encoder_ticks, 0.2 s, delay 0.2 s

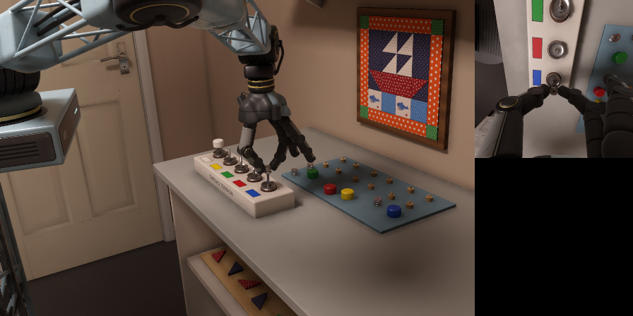R joints 53 73 76 122 -83 69 49, 600 17 112, 1 0 -100, 96 29 1, 13, tips 0 -19 176, 30 99 175, 0 17 177, -30 103 173. Torso joints 569. Base. Camera 351 -1066 541, 15 93 -35, 98 -19 -8
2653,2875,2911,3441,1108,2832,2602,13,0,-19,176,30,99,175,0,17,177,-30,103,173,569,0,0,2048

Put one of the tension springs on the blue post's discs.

2652,2877,2907,3441,1105,2830,2603,0,0,-13,173,30,99,175,0,6,173,-30,103,173,569,0,0,2048
